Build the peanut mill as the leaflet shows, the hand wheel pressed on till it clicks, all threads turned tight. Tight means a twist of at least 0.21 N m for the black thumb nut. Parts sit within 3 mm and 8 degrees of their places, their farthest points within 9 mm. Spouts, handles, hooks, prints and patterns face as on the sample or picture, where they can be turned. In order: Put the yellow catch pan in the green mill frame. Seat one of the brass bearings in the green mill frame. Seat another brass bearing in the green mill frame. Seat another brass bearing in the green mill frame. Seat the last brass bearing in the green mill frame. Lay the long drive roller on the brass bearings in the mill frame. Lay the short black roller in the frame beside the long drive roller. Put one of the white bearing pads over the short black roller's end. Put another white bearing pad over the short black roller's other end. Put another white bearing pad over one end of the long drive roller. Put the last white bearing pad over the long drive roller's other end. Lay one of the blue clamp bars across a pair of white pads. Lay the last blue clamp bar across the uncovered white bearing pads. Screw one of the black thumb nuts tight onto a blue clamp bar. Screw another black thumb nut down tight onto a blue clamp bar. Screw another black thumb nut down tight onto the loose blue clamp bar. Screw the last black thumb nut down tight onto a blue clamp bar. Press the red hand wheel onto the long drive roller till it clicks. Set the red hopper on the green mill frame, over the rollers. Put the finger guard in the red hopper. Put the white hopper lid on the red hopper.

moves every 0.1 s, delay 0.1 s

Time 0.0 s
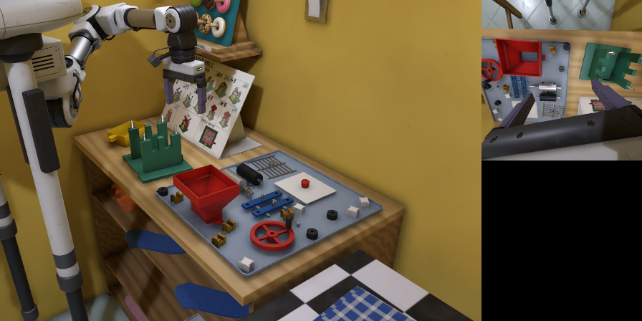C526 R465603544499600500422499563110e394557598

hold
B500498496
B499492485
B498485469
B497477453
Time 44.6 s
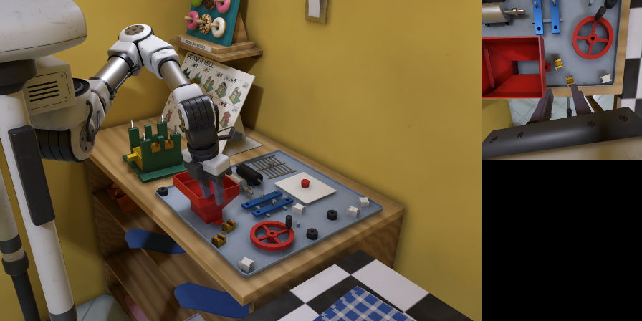C526 R486639480512598514573501431035e439562551

R503528493
R502515497
R501506499500500499500
hold
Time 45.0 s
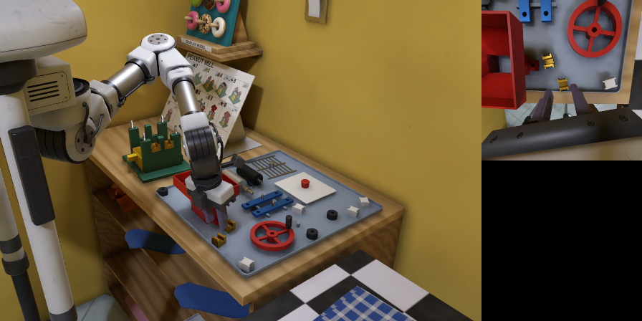C526 R488652477512598516575501434035e450567547

hold
hold
hold
R501509501
R503517502
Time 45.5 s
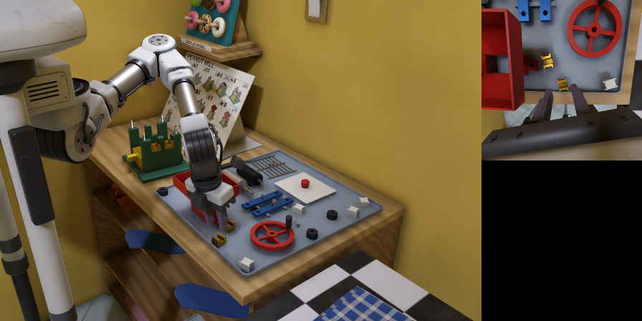C526 R488652477513598516575501434035e450567547

R504523503
R504523504
R503519503
R502512502
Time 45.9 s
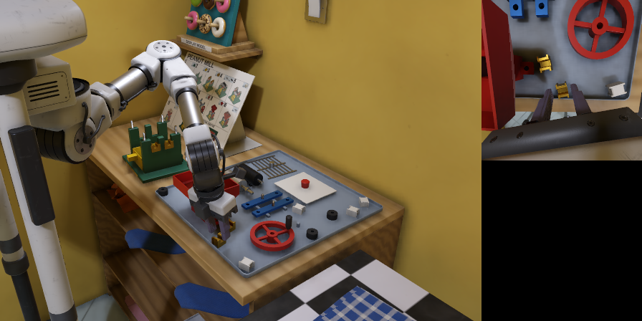C526 R490660478513598516575501434035e452572547

R501506501
R500502500
hold
R500499500500500500465
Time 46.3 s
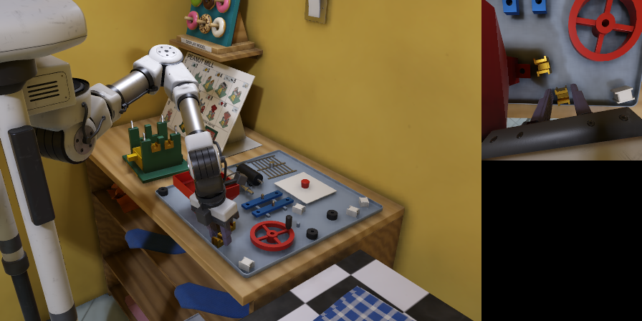C526 R490664478513598516575501434035e453574548

R500500500
hold
hold
hold
hold
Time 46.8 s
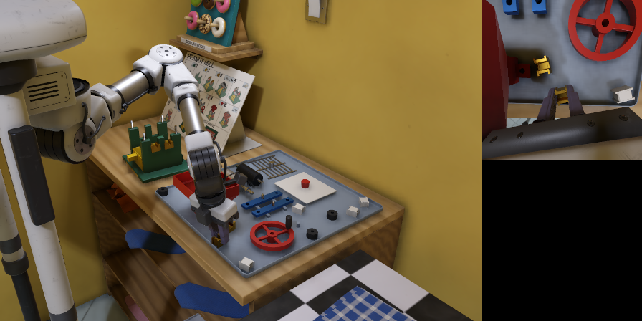C526 R490664478513598516575501434021e453574548

hold
hold
R500491500
R500481501
R500468506500502500500
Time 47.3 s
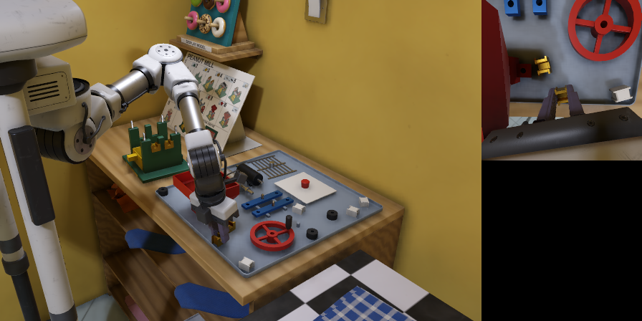C526 R490661478513598516575501434021e452574548

R500460511500503500500
R500453517500505500500
R500450521500506500500e458478509
R500450524500506500500e457497513
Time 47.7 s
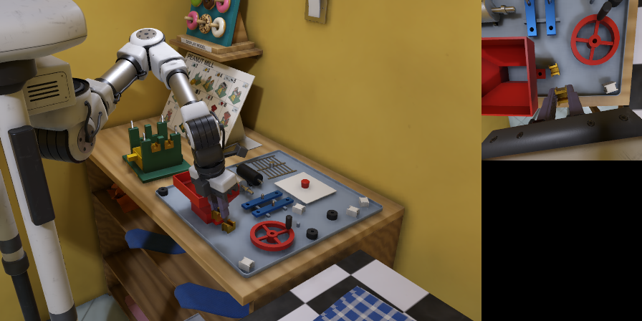C526 R490644483514598515572501430021e442564550

R499451527500506500500e457505513
R496454531500507501500
R492457534500508501500
R486464538500508500500
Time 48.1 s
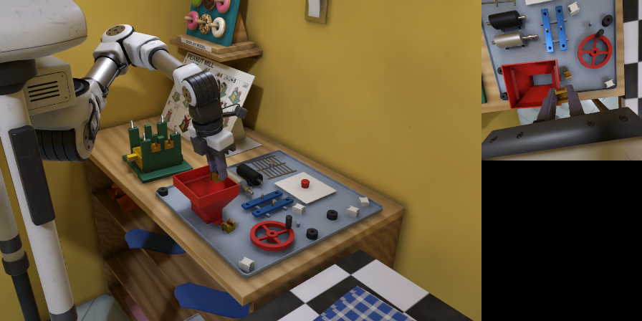C526 R489625495515598514564501424021e424563555

R480472542500508500500
R474482545501508500500e437511500
R471489546501507500500e436514496
R468495545501506500500
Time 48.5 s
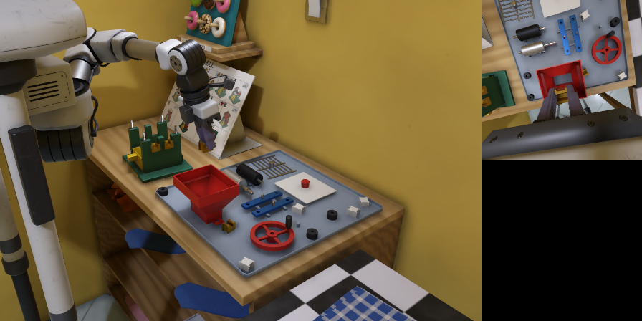C526 R480614512516598512555501417021e400565556

R467499545500504501500
R467500545
R467500546
R467500545
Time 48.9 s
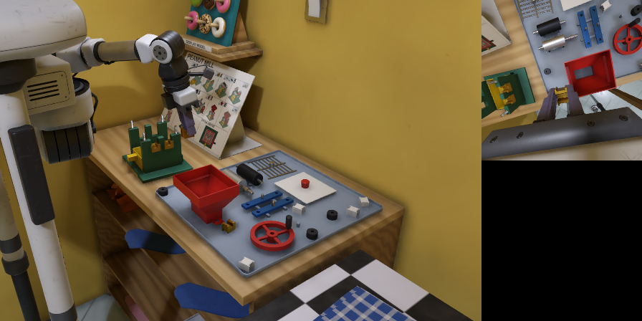C526 R467614530516598510551501414021e376574552

R466500545
R466500545
R466500546
R467500545e475517483
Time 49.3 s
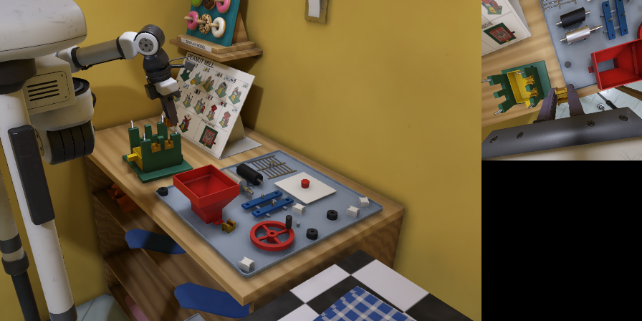C526 R453614549516598510551500414021e359582544

R467501545
R468503546
R468506546
R469510545
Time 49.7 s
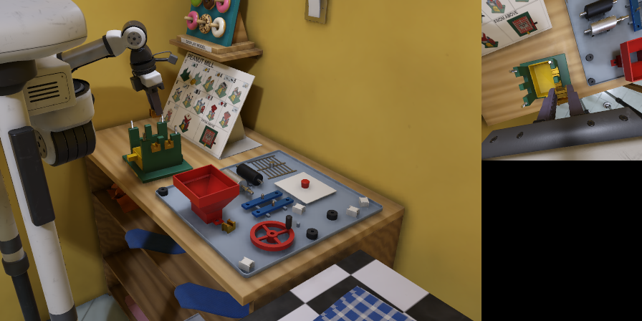C526 R440615567517598510551500414021e350588538

R470515545501500500500
R473519543
R475523540
R483524530
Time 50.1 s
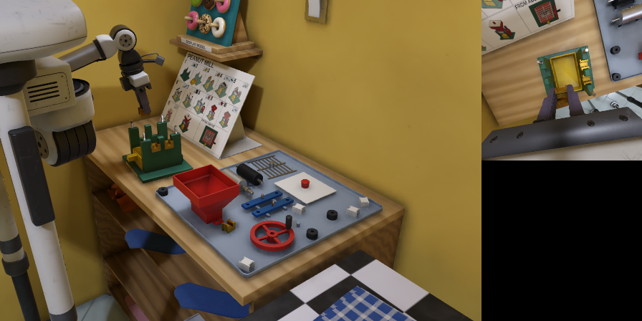C526 R428621585517598510551500414021e346593534

R490522518
R496515508
R499508503
hold
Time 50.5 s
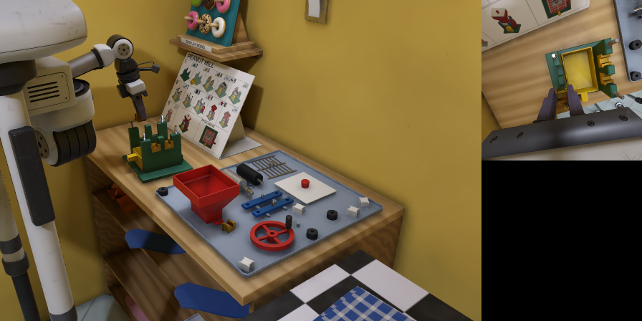C526 R424629592517598510551500414021e345597533

R501502499
hold
hold
hold
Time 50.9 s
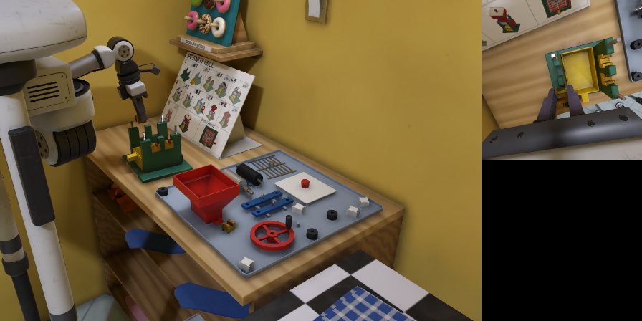C526 R424630592517598511551501414021e345598533

R500505500
R500511500499501499500
R500513500
R499511500
R499512500
